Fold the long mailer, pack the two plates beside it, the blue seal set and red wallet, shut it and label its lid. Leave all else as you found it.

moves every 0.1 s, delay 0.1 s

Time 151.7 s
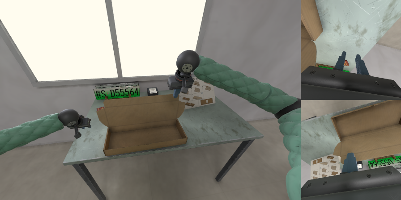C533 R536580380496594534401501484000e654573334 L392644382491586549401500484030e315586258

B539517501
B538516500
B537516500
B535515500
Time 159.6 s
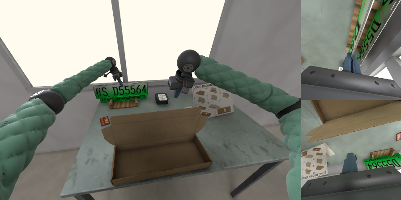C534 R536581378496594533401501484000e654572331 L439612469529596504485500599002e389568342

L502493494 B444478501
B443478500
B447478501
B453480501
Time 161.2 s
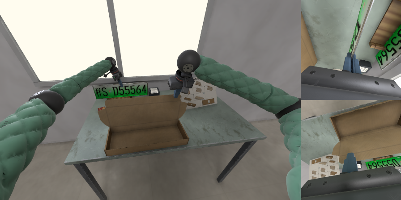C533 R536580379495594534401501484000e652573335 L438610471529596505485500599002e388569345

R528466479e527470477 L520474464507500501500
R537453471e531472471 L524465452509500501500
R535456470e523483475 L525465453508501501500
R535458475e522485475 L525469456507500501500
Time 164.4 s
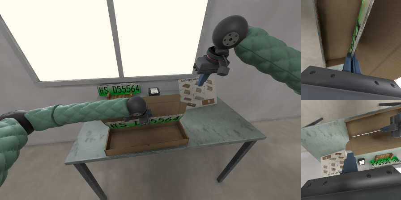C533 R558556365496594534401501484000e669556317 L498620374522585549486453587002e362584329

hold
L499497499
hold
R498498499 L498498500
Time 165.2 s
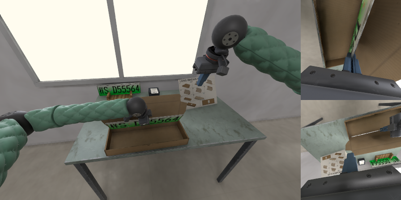C533 R557556365496594534401501484000e669556317 L497620375522585549486453587002e361584329

L499514506502500500500
L498530514504500501500
L496540517504500501500
L496538517504500501500
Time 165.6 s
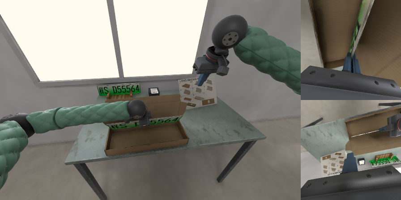C533 R557555365495594534401501484000e669556317 L497626378521583551486451586002e361588328

L496532512504500500500
R499498498 L497524507
L498519503
L498514502499500500531e503505500
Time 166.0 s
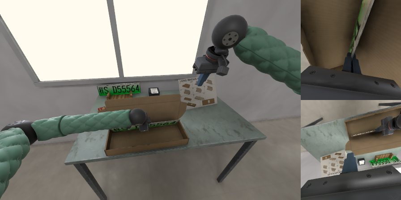C533 R557556365496594534401501484000e669556317 L496641383521581554487447584002e361596325

L494509501496500500500
L490505500492500499540
L492509495488500498524
L498514490485500497514
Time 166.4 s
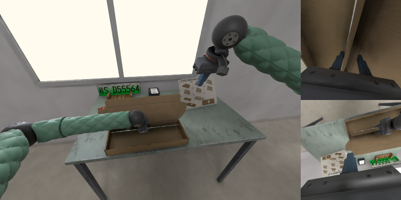C533 R557556365495594534401501484000e669556317 L494645385522584550486452587048e360596324

L501520486485500498500
L502523485488500498500
L502523485492500499500
L502523486494500499500
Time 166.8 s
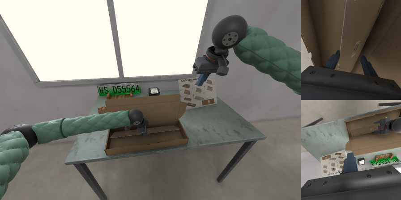C533 R557556365496594534401501484000e669556317 L494654380524591532485470594062e361599323

L501523487496500499500e504512498
L500523489497500499503
L500515491
L501507493
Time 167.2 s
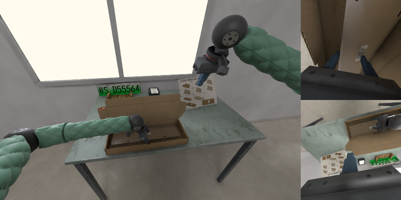C533 R557555365495594534401501484000e669556317 L495664375526593526485477596062e361604322

L501497493
L500489492
L496472493
L493456495
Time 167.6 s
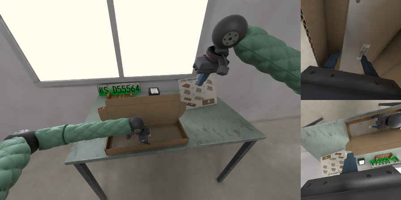C533 R557555365495594534401501484000e669556317 L495664373526593526485478596065e361605321

L491447496e492472505
L491447496
L494467497
L497487498
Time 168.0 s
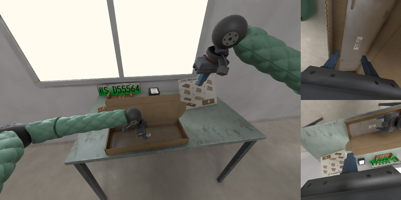C533 R557555365496594534401501484000e669556317 L492645371526593526485477596065e357595322

hold
hold
hold
hold
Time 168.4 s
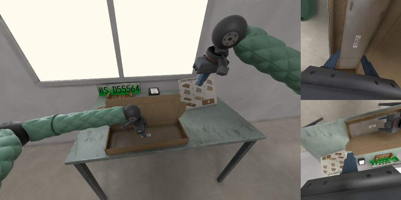C533 R557555365496594534401501484000e669556317 L492642371526593526485478596065e356593322

L500499498
hold
L500500498
hold
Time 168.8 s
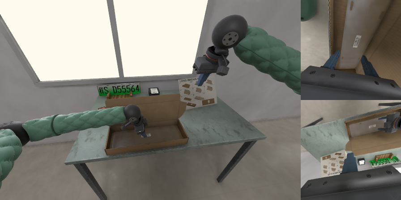C533 R557555365496594534401501484000e669556317 L492642371526593526485478596065e356593322

hold
L499498499
L499487499
L499468499
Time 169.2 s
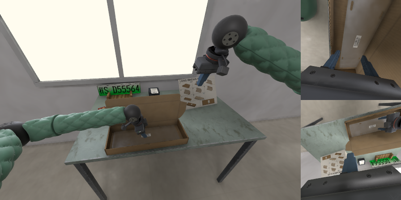C533 R557555365496594534401501484000e669556317 L492642371526593525485478596065e356593322

L500453499
L500448498
L500447498e502473509
L499450499e501471508
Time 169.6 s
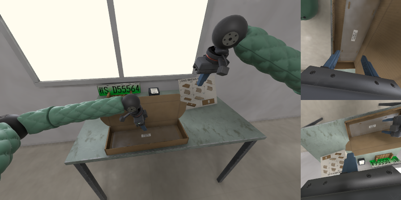C533 R557555365495594534401501484000e669556317 L492624371526593526485478596065e356585325

L499449499e504474508
L499449499e503476507
L499448499e504474507
L499448499
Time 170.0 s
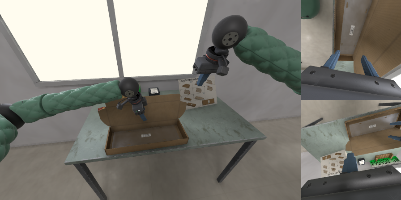C533 R557556365496594534401501484000e669556317 L492603371526593526485478596065e357574327

L499449498
L499448499
L499460499
L499478499
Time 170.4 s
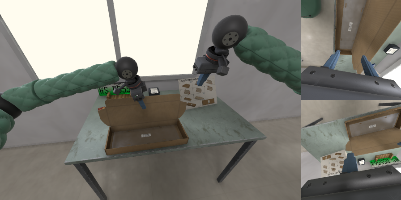C533 R557555365496594534401501484000e669556317 L492582371526593526485478596065e358562330

hold
L499499499
hold
hold
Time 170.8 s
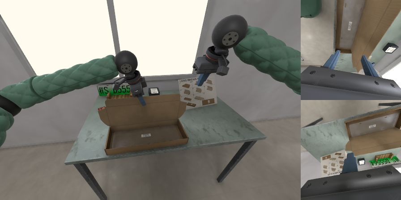C533 R557555365496594534401501484000e669556317 L492580371526593526485478596065e359559330

B504501500
B508502500
B513504500
B517505500
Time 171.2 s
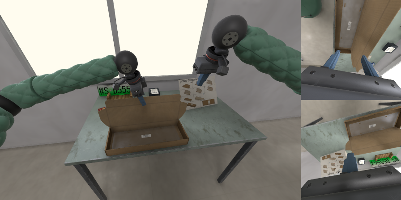C533 R557555366495594534401501484000e669556318 L492579371526593526485478596065e359559330

B521507499
B524507499
B528508500
B531509500
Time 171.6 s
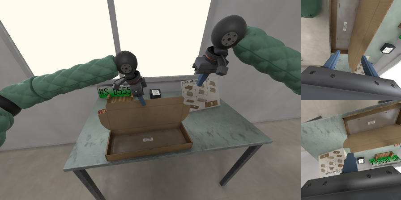C533 R557555366496594534401501484000e669556316 L492580371526593526485478596065e359559329

B533510500
B534510500
B535511500
B536511499
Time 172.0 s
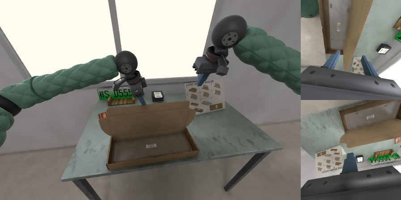C533 R557555365495594534401501484000e670556316 L492580371526593526485478596065e359559328

B535510499
B535510500
B534510500
B531510500
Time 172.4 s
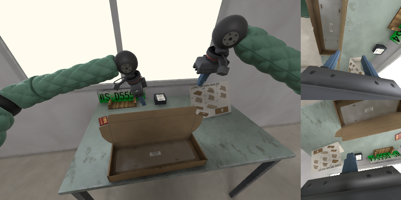C533 R557555365495594534401501484000e670556315 L492580371526593526485478596065e360559328

B529509500
B526508500
B523506500
B519505500
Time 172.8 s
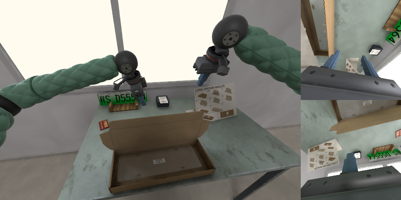C533 R557555365496594534401501484000e670556315 L492580370526593526485478596065e360559328

B515504500
B510503499
B506502499
hold
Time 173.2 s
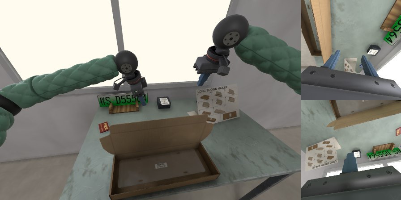C533 R557555365496594534401501484000e670556316 L492580370526593526485478596065e359559329

hold
hold
hold
hold
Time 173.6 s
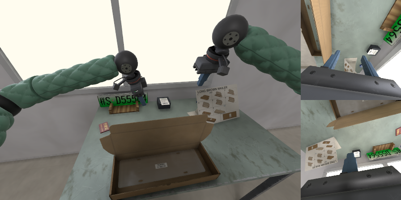C533 R557555365496594534401501484000e669556317 L492579371526593526485478596065e359559330

L489507518499500500500
L479514536498500500500
L473519546497500499500
L475519545497500499495
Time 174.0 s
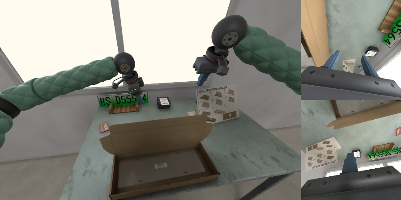C533 R557555365495594534401501484000e669556317 L487584381526594524485480597065e357562329

L475518546498500499500
L476518546498500500491e502510501
L475518546498500500500e505509503
L476518545498500500495e508510505
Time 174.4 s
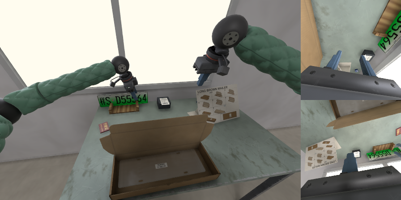C533 R557555365496594534401501484000e669556317 L477592400527594519485484598056e356567327

L476518544498499499500e508511505
L474519545498499499495e512510508
L474518545498500500500e515511510
L475517546498500500495e518509512
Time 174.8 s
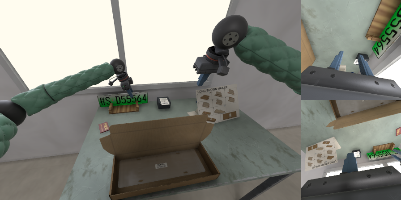C533 R557556365496594534401501484000e669556317 L467600419527595516485488598046e357571328

L476518546498500499500e520507514
L476518546498500499496
L476517545498499500500
L476516544498499500500
